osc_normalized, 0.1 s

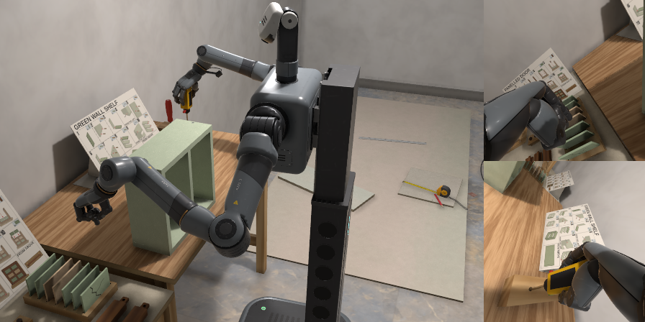R 602 -527 209, 22 -12 -97, 58 81 3, 37, tips 6 19 122, 25 68 124, 6 77 125, -15 70 122. L 520 382 202, 0 2 -100, -100 0 0, 0, tips 23 -44 81, 23 -47 124, 6 -44 75, -13 -40 67. Base. Camera -254 1461 1092, 26 -84 -48, -96 -28 -1

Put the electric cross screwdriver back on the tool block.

[-0.002, 0.001, -0.024, 0.000, 0.000, 0.000, 0.54, 0.000, 0.000, 0.000, 0.000, 0.000, 0.000, 0.000, 0.006, 0.000, 0.002, -0.031, -0.010, 0.000, 0.000, 0.000, 0.000, 0.000, 0.000, 1.00, 0.000, 0.000, 0.000, 0.000, 0.000, 0.000, 0.000, 0.000, 0.000, 0.000, 0.000, 0.000, 0.000, 0.000, 0.000]
